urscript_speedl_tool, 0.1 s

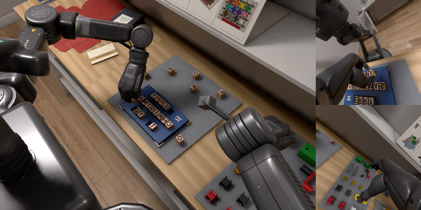R 166 580 301, 0 100 0, 78 0 63, 96, tips 15 -12 123, 21 106 124, 4 106 125, -13 107 122, -28 104 102. L -173 748 616, 0 100 0, 50 0 87, 8, tips 15 -31 124, 15 -63 125, 7 -45 62, -10 -42 56, -22 -42 51. Base. Camera 1612, -9 79 61, 99 11 0

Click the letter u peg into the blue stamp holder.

speedl(in_tool([0.000, 0.000, 0.000, 0.00, 0.00, 0.00]), a=5) # right
rq_move(0) # right
set_thumb([0.000, 0.000, 0.000]) # right
set_index([0.000, 0.000, 0.000]) # right
set_middle([0.000, 0.000, 0.000]) # right
set_ring([0.000, 0.000, 0.000]) # right
set_little([0.000, 0.000, 0.000]) # right
speedl(in_tool([-0.021, -0.016, 0.005, 0.00, -0.02, 0.88]), a=5) # left
rq_move(255) # left
set_thumb([0.000, 0.000, 0.000]) # left
set_index([0.000, 0.000, 0.000]) # left
set_middle([0.000, 0.000, 0.000]) # left
set_ring([0.000, 0.000, 0.000]) # left
set_little([0.000, 0.000, 0.000]) # left
set_base([0.000, 0.000, 0.00])
